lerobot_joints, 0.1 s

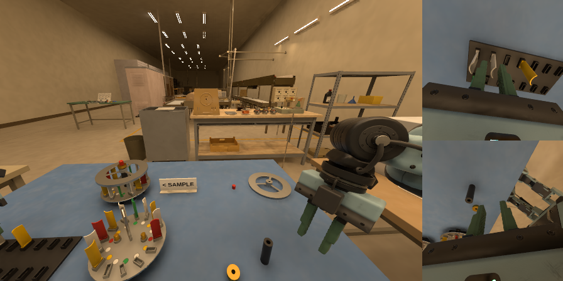R joints 135 57 -83 117 -62 94 -56, 413 -217 155, -12 24 -96, -87 -49 -1, 28. L joints 132 70 -94 72 -88 96 1, 520 578 71, 0 0 -100, 0 -100 0, 22. Torso joints 343. Base. Camera 228 -4 434, 94 -4 -35, -5 -100 0
{"right_j1.pos": 135.4, "right_j2.pos": 57.3, "right_j3.pos": -82.9, "right_j4.pos": 116.9, "right_j5.pos": -61.6, "right_j6.pos": 93.8, "right_j7.pos": -55.6, "right_grip.pos": 26, "left_j1.pos": 131.6, "left_j2.pos": 70.3, "left_j3.pos": -94.5, "left_j4.pos": 71.7, "left_j5.pos": -88.4, "left_j6.pos": 95.8, "left_j7.pos": 1.5, "left_grip.pos": 20, "t1.pos": 343.0, "forward.pos": 0.0, "left.pos": 0.0, "turn_left.pos": 0.0}

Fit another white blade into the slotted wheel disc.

{"right_j1.pos": 135.3, "right_j2.pos": 57.2, "right_j3.pos": -82.7, "right_j4.pos": 116.8, "right_j5.pos": -61.6, "right_j6.pos": 94.0, "right_j7.pos": -55.5, "right_grip.pos": 26, "left_j1.pos": 133.4, "left_j2.pos": 70.2, "left_j3.pos": -97.8, "left_j4.pos": 71.7, "left_j5.pos": -87.3, "left_j6.pos": 94.4, "left_j7.pos": 1.4, "left_grip.pos": 0, "t1.pos": 342.5, "forward.pos": 0.0, "left.pos": 0.0, "turn_left.pos": 0.0}
